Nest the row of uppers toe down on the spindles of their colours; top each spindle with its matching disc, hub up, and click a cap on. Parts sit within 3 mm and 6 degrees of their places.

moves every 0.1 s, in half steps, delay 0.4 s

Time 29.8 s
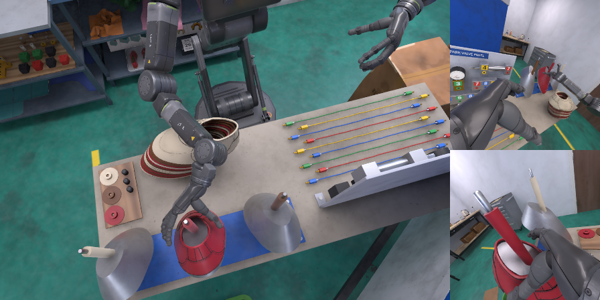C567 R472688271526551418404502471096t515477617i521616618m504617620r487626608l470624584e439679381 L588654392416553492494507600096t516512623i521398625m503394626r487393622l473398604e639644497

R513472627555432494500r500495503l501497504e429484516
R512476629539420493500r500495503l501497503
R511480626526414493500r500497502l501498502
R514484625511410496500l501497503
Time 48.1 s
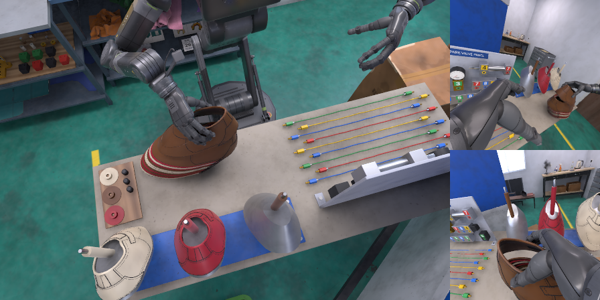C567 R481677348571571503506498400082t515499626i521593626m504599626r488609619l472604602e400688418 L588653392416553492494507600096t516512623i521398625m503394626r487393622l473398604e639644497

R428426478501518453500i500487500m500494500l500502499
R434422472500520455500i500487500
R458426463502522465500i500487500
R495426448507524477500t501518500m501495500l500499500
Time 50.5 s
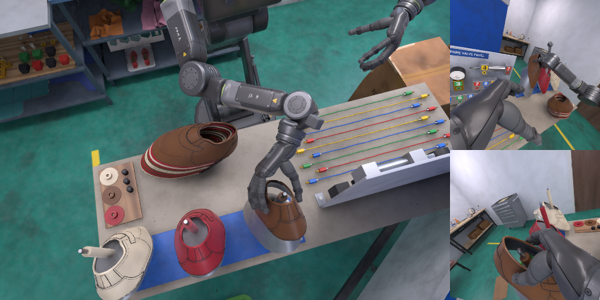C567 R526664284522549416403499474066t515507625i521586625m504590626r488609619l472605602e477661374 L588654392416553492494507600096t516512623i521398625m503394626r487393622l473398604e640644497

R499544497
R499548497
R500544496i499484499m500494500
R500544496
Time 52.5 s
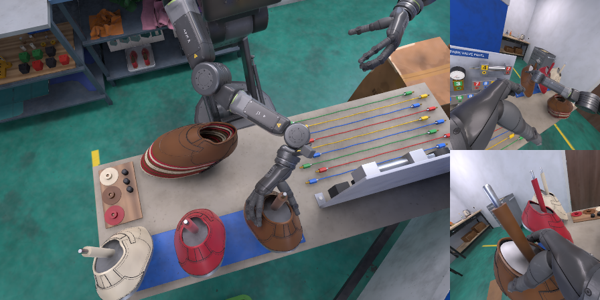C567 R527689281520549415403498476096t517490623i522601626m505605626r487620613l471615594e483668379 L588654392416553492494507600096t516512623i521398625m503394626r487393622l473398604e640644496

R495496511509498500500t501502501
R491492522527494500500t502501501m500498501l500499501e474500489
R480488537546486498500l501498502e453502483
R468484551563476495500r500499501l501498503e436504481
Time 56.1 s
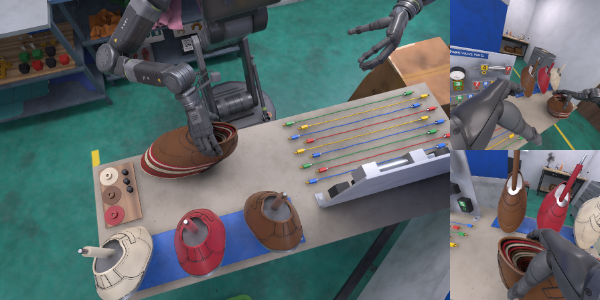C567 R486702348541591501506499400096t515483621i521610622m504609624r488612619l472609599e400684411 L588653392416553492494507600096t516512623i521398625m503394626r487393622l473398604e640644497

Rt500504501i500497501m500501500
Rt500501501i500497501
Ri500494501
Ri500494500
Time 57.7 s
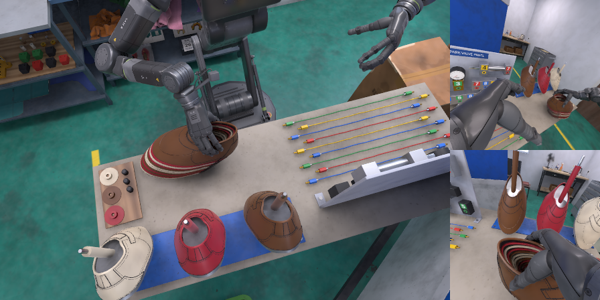C567 R486700348544590502506499400092t515494625i521598626m504604625r488610620l472606601e399683411 L588653392416553492494507600096t516512623i521398625m503394626r487393622l473398604e640644497

R485446499503500477500
R483446498503500477500t500515502l499501499
R479454498501500476500
R479462498501500480500t501516502i500488501m501493501r500495501l499502499
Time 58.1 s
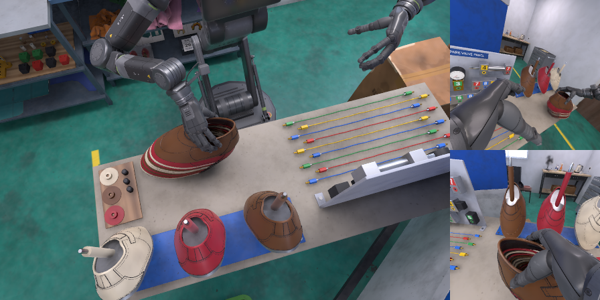C567 R485691349556583502506499400087t515498626i521597626m504603625r488608621l473604602e395680414 L588653392416553492494507600096t516512623i521398625m503394626r487393622l473398604e640644497

R483476498500500487500
hold
Ri499489501r500497501l500499501
hold
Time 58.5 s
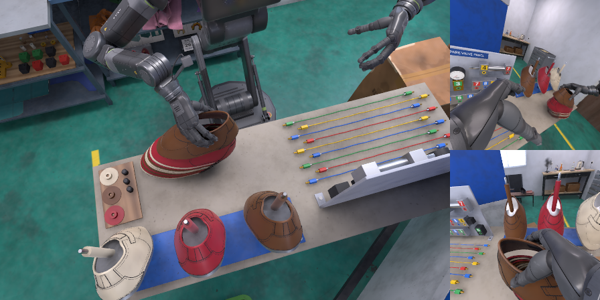C567 R481681348568573503506499400084t515499626i521595626m504601625r488606621l472605601e390677418 L588653392416553492494507600096t516512623i521398625m503394626r487393622l473398604e640644497

hold
R477478493503506486500t501517501i499488501m500495500l500498501
R453452486505512471500t501517501m500495500
R431428477503516457500t501517501m500495500
R426418474498518450500i500488501m500494500r500498500l500502499
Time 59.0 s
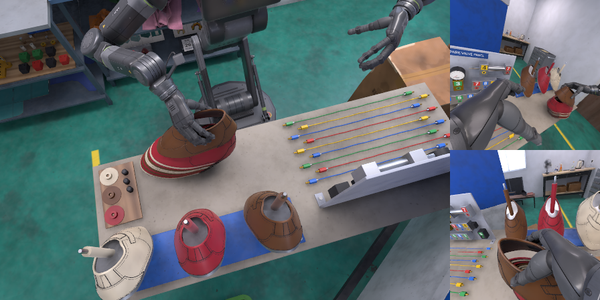C567 R481680348570572503506498400081t515500626i521594626m504599626r488603622l472605602e390676419 L588653392416553492494507600096t516512623i521398625m503394626r487393622l473398604e640644497

R438418467493520456500i500488500
R464422460488518470500
R499424444486520484500t501517500r500498500l500499501
R527424428485522490500
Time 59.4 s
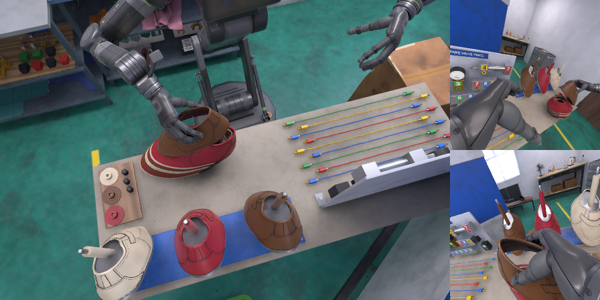C567 R470667344586552497496499400078t515502626i520593626m504598626r488602622l472604602e388679428 L588653392416553492494507600096t516512623i521398625m503394626r487393622l473398604e640644497

R555432416490524493500t501517500i500488501e537486398
R576442410498526490500m500495500r500498500e570500378
R597454408510530489500t501516500i500486500e609512367
R611464408517534488500
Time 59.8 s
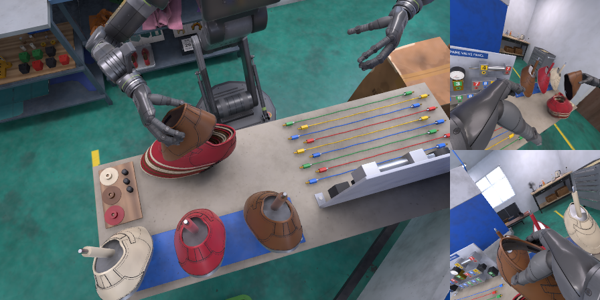C567 R467652334591537481482492402075t515504626i521592626m504596626r488599622l472605602e391679421 L588653393416553492494507600096t516512623i521398625m503394626r487393622l473398604e640644497

R625472410521540490500
R629480417523546494500t502517499m500496500r500498500
R633488421523554498500
R630498428521560504500e689452424
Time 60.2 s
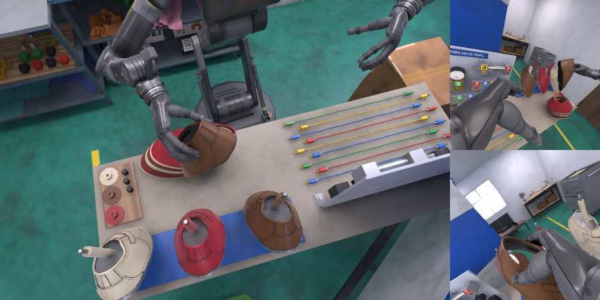C567 R481643317589532467466496406073t515504626i521590626m504595626r488598622l472604602e402680403 L588653392416553492495507600096t516512623i521398625m503394626r487393622l473398604e639644497

R615518439517562511500t502517499i500486500m500494500r500498500e673446450
R597538448514564516500e657444471
R575564457510562521500t502518498i499485499m500494499e640454493
R556582463504560524500t502518499r500498500e622462507
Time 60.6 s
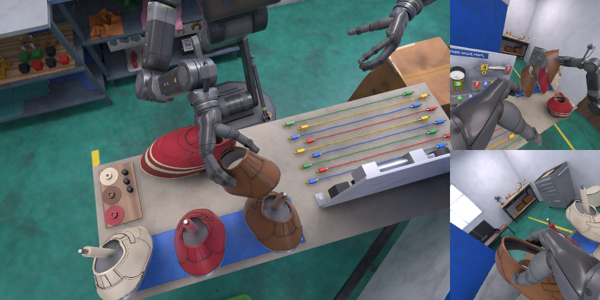C567 R509640297573537443435512425071t515506626i521590626m504594626r488596622l472604602e445676377 L588654392416553492494507600096t516512623i521398625m503394626r487393622l473398604e639644497

R536592473500550522500t502519498i499485499m500494499e598474515
R518586482497538519500t502521498i500485499m500494499r500498500
R505574489499522511500
R501564494t501521498i500484499m500493500r499498500
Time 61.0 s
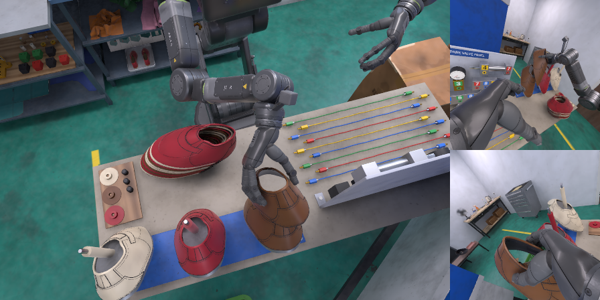C567 R524652287539549422409507459068t515506625i520588626m504591626r488595622l472604602e473666374 L588654392416553492494507600096t516512623i521398625m503394626r487393622l473398604e640644497

R499554497
R497550496500500500500
R499546497i500484499r500498500
R498550499500500500500e496510503
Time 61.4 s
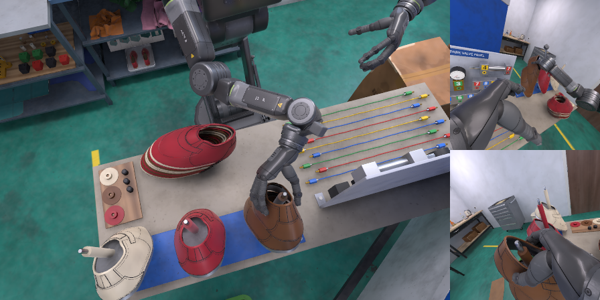C567 R526668283520551416403498476065t516508625i521587625m504590625r488593622l472604602e482665377 L588654392416553492494507600096t516512623i521398625m503394626r487393622l473398604e640644497

R498548499498500499500t497522498m499495500e492506498
R497548496e494506499
R499542497t498525498i499485499r500497500
R499530497499500497500t498528499m500494500r501498500
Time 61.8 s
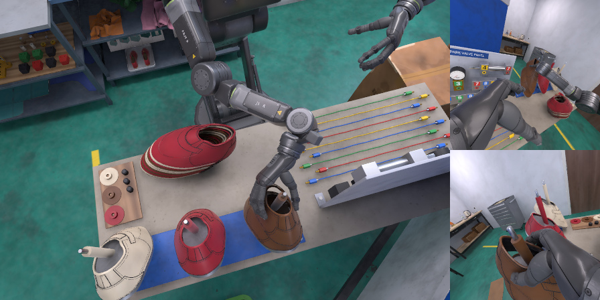C567 R526674282520550416403498476067t518506625i522587625m505590625r487593622l472604602e483667378 L588653393416553492494507600096t516512623i521398625m503394626r487393622l473398604e639644497

R498522499
R496526498t497523500i499487500m500494500r500497501
R496522498t499510500i499495500m500497500r500498501
Rt500501500i500499500m500499500r499499500
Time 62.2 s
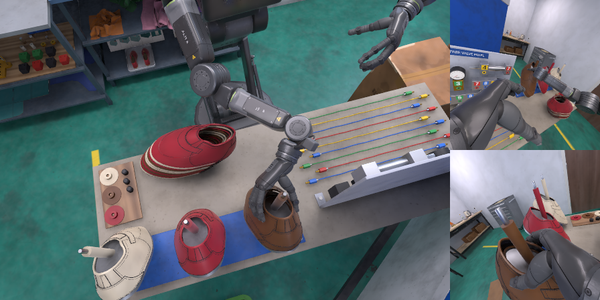C567 R527682282520548415403498476077t517499624i522589625m505593625r488597621l472604602e482669379 L588654392416553492494507600096t516512623i521398625m503394626r487393622l473398604e639644496

Rt499500500i500499500m499499500r499499500l500501499
Rt499500500i500499500m499499500r499499500l500502498
Rt499501500i499500500m499500500r500501500l500504498
Rt499499500i499504500m500503500r500503500l500506496
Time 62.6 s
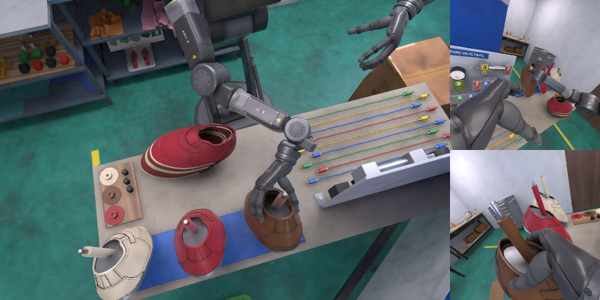C567 R527685282520547414403498476083t518496624i522592625m505597625r488600621l472604602e482670379 L588653393416553492494507600096t516512623i521398625m503394626r487393622l473398604e640644497

Rt498495499i499511500m499509500r500506501l500510493
R497500501t497489497i499517497m499516498r500512497l499511490
Rt496484493i500518494m499519494r500515494l498512488
Rt498488494i500511494m500511494r500511494l498508492
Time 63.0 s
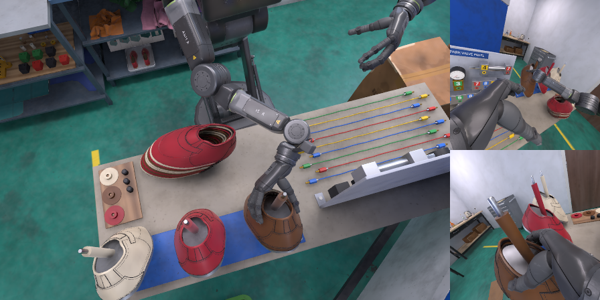C567 R527686282520548415403498476089t518493623i522595625m505599625r488602621l472608599e482670379 L588654392416553492495507600096t516512623i521398625m503394626r487393622l473398604e640644496

Rt500495497i500505496m500504497r500505497l499505494
Ri500503497m500499499l500502498
R496496509509496500500t502501500i500503497r500499500l500499501
R489492526527490500500t500501500i500503497l500499501
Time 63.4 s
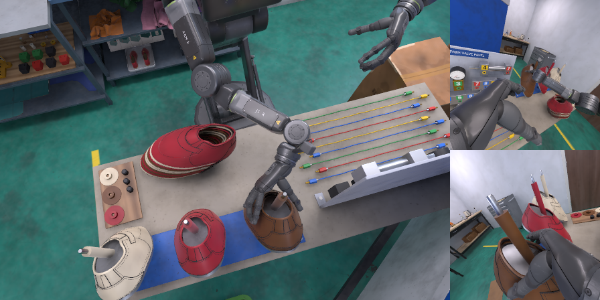C567 R526686282520548415403498476096t515477618i521613621m504617620r487617616l470622587e482670379 L588654392416553492494507600096t516512623i521398625m503394626r487393622l473398604e640644497

R476490544547482501500i500504497l501497503
R459490560563468500500t499500500i500504497l501497504
R444494573567450495500i501504497l501496504e405524489
R430498583563436491500i501504497l501496504e383530498
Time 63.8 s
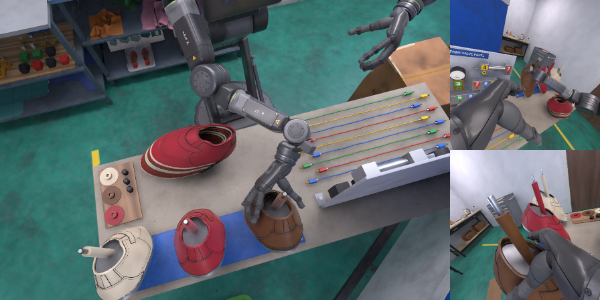C567 R526686284523554419404500473096t516477617i521612621m504616619r487617615l470622587e480671379 L588654392416553492494507600096t516512623i521398625m503394626r487393622l473398604e640644497

R421502592550424489500i500504497l501496504e369538511
R411504603538416487500i500504497l500497503e356544529
R407506615518412491500i500504497l500497503
R404506622499412497500i500504497
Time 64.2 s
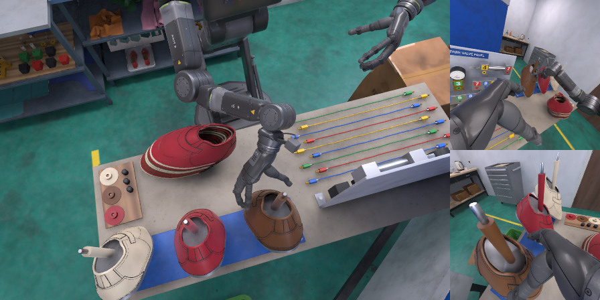C567 R518686298543580457416518449096t515478617i521612621m504616619r487617615l471618591e463676378 L588653392416553492494507600096t516512623i521398625m503394626r487393622l473398604e639644497

R406508625483416507500i500504497
R411508625468422515500i500503497
R423508618460430522500i501503497
R439508599462444526500i501503497
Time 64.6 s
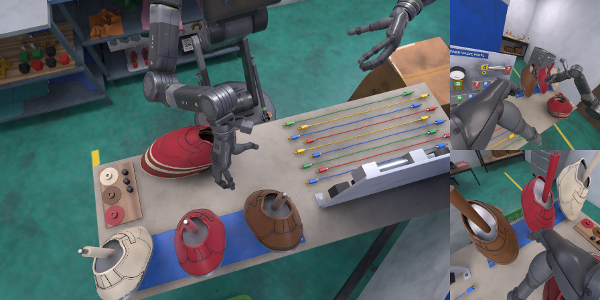C567 R501687321559581499457531415096t515478617i521612621m504616619r487617615l472614595e433685387 L588654392416553492494507600096t516512623i521398625m503394626r487393622l473398604e639644497

R462506568471462522500i501504497
R481504533i500504497
R496502509496494504500i500504497
R499500497i500504497
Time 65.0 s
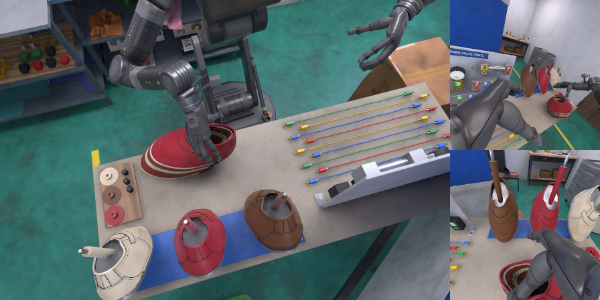C567 R485689344546589504498505400096t515478617i521612622m504616619r487617615l472614595e406685404 L588653392416553492494507600096t516512623i521398625m503394626r487393622l473398604e639644497

Ri500504497
Ri500504497
Ri500504497
R498498499i500504497
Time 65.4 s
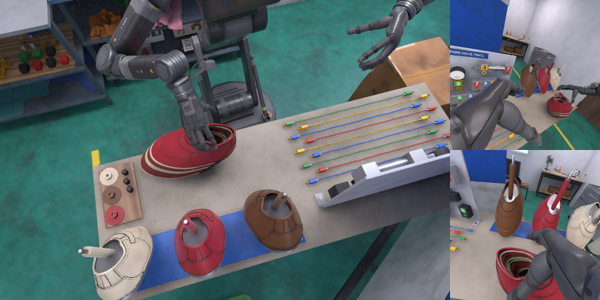C567 R483690349540592501506498400096t515478617i521612622m504616619r487617615l472614595e401683408 L588653393416553492494507600096t516512623i521398625m503394626r487393622l473398604e640644497

Ri500504497
R498498499i500504497
Ri501504497
Ri501504497
Ri500504497
R500502500i500504497
R503522499501500498500i500504497
R507548499i500504497
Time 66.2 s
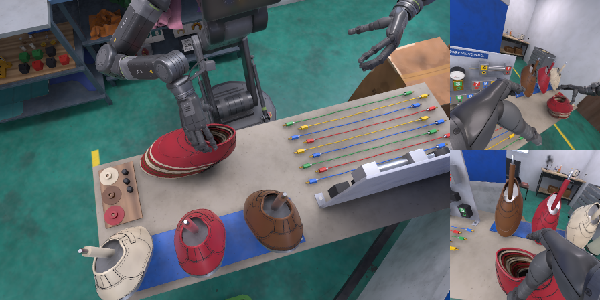C567 R482690348540592501506499400096t515478617i521612621m504616619r487617615l472614595e400682408 L588653392416553492494507600096t516512623i521398625m503394626r487393622l473398604e640644497

R509564500i500504497
R509560500i500504497
R506548501500498500500i501503497
R504532500t500502501i501498501m500498501r500499501l500498502
R500516500t500505503i500489504m500496503r500496503l500495504
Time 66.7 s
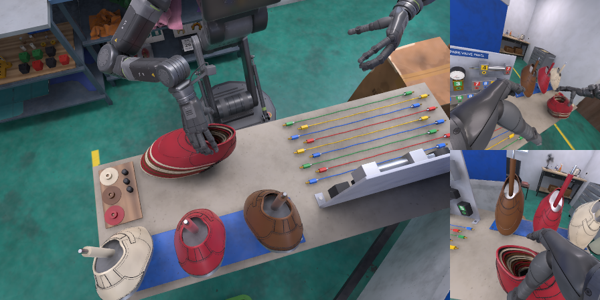C567 R484697348541591502506499400096t515478617i521612621m504616619r487617615l472614595e401685412 L588653392416553492494507600096t516512623i521398625m503394626r487393622l473398604e640644497

R500506500m500496503
Rt500504502m500496503r500496503
Rt500505503i500503499m500495503r500495503l500494504
Rt500505503m500495503r500495503l500493505
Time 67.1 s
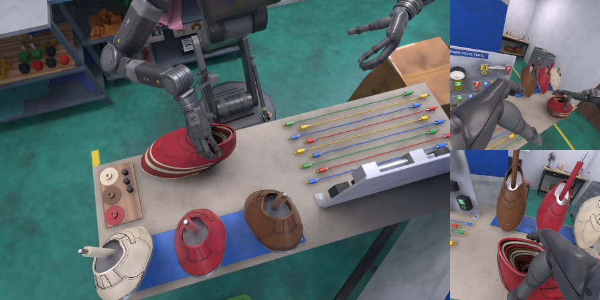C567 R485705348541591502507499400096t515479618i521608623m504615620r487616616l472612597e402688415 L588653392416553492494507600096t516512623i521398625m503394626r487393622l473398604e640644497

Rt500505502m500494502r500494502
Rt500506502m500494501r500494501l500499501
Rm500495500r500495501
Rm500495500r500502500
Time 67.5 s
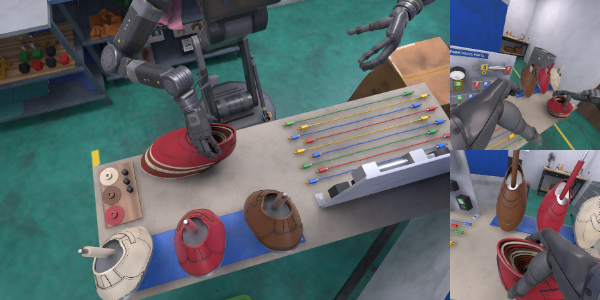C567 R485705348541591502507499400096t515485622i521603625m504609624r488610620l472606601e402688415 L588653392416553492494507600096t516512623i521398625m503394626r487393622l473398604e640644497

R499500502t500499500i500498501m500499500r500497501
Rt500507502i500494502m500497501r500499500
Rt500516503i500491503m500495501r500497501
Rt500520504i500490503m500493501r500498501
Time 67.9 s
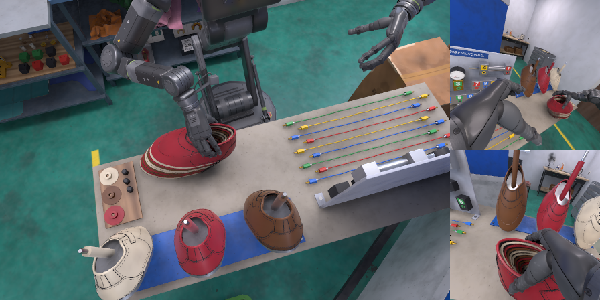C567 R485705348541591502507499400096t515489623i521604625m504604625r488608621l472605602e402688415 L588653392416553492494507600096t516512623i521398625m503394626r487393622l473398604e639644497

Rt500518503i500491502m500490500r500497501l500498501
R498496499501502498500t500518503i499489502m500489501r500495501
R497492501502502496500
R497484501502500492500r500497501l500501500
R496476503501500489500t501520503i499492501m500492500r500494502l500502499
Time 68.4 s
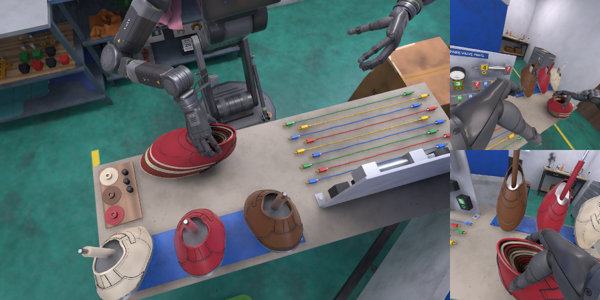C567 R485705348541591502507499400094t515493625i521600626m504604625r488609621l472605602e402688415 L588653392416553492494507600096t516512623i521398625m503394626r487393622l473398604e640644497

R495466502502500487500
R493460501502500483500r500496501l500499501
R491454500503500481500
R488450501502500479500
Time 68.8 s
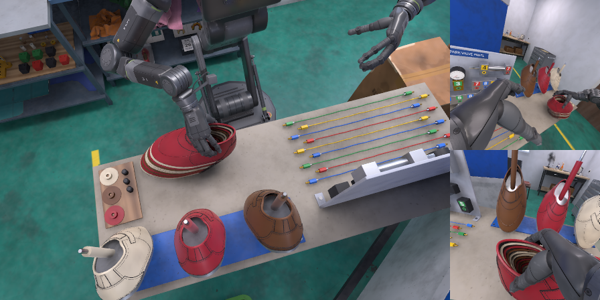C567 R485702348545589502507499400092t514492624i521597627m504601626r488606621l472605602e401687415 L588653392416553492494507600096t516512623i521398625m503394626r487393622l473398604e640644497

R485444499503502477500
R483446498503500477500
R479452496503500477500t502519503i500494500m500495500r500498500
R477462497502500479500
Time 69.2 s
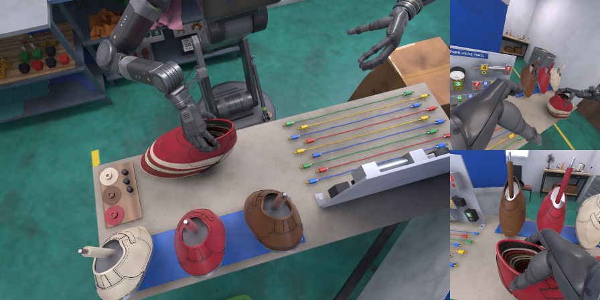C567 R483694348556583503507499400087t515494625i521595627m504599625r488603622l472604603e397685417 L588653392416553492494507600096t516512623i521398625m503394626r487393622l473398604e639644497

R483476498500500487500
hold
Rt500516502i500494500m500495500r500499500l500501500
hold
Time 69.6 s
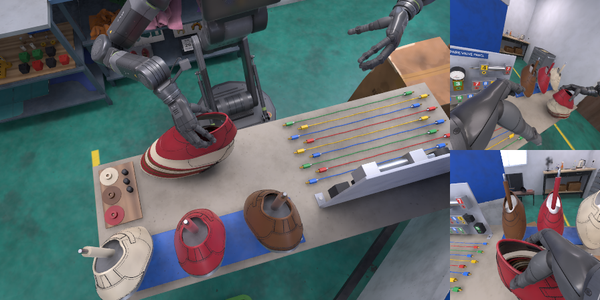C567 R480684348568573504507500400084t515497625i520594627m504597625r488602622l472604603e394683420 L588653392416553492494507600096t516512623i521398625m503394626r487393622l473398604e640644497

hold
Ri500495500r500499500l499498501
hold
R500500500i500496499r500499500l499498501
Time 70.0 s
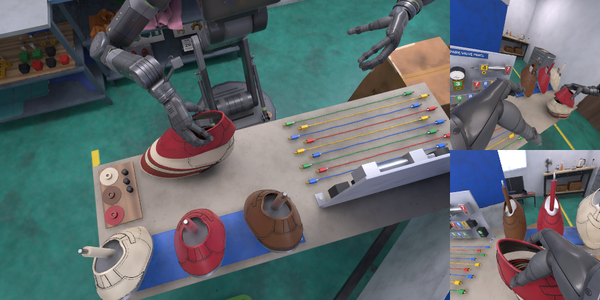C567 R479683348570572504507499400080t515499626i520593628m504596625r488601622l473604603e393682421 L588653392416553492494507600096t516512623i521398625m503394626r487393622l473398604e640644497

Rr500499500l500498501
Rl500498501
Ri500494500m500494501r500498500l500498501
Ri500493500
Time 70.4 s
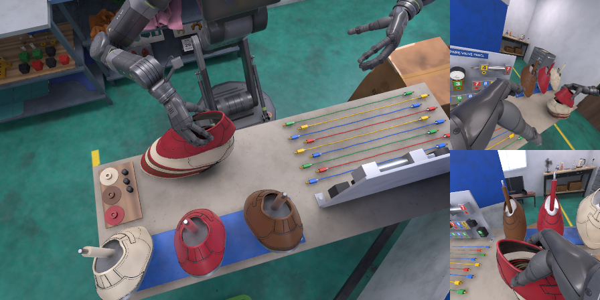C567 R479683348570572504507499400078t514500626i520591628m504595626r488600622l472599605e393682421 L588653392416553492494507600096t516512623i521398625m503394626r487393622l473398604e640644497

Rm500493500
R493490496501502494500t501514500i500493500r500498500
R473470491503506481500t501515500i500493500r500498500l500499501
R452446485504510466500t501515500i500492500m500494500r500498500
